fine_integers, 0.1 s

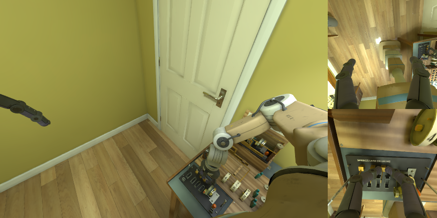R 232 -369 27, 0 0 -100, -99 -17 0, 6, tips 0 -9 145, 0 13 148. L 401 161 530, 0 0 -100, 0 -100 0, 126, tips 0 75 146, 0 -74 147. Base. Head -30 40. Camera 89 -43 739, 66 -38 -65, -50 -87 0
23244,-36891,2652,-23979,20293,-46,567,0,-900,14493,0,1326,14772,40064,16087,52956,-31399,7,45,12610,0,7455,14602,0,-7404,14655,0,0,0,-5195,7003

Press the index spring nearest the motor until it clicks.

22923,-36934,3209,-23985,20340,-44,0,0,-558,14373,0,199,14317,40065,15943,53010,-31387,7,34,12610,0,7455,14602,0,-7404,14656,-6,-4,-6,-5176,6998
